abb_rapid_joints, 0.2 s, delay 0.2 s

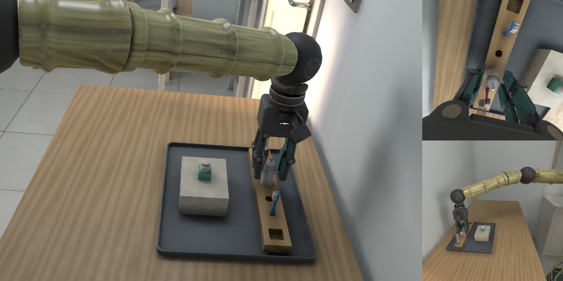R joints 96 -11 57 36 -58 -77 -60, 948 192 68, -1 0 -100, -98 -18 1, 38. Torso joints 613. Base. Camera 885 -496 582, -7 82 -57, 98 15 10
MoveAbsJ [96.2,-11.0,57.3,35.7,-58.0,-76.7,-59.5], vmax, fine, tool0;
g_MoveTo 38.0;
Set_torso [613.1];
Set_base [0.0,0.0,0.0];

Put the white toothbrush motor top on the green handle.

MoveAbsJ [94.4,-11.2,57.1,35.1,-58.9,-75.6,-59.6], vmax, fine, tool0;
g_MoveTo 38.5;
Set_torso [614.7];
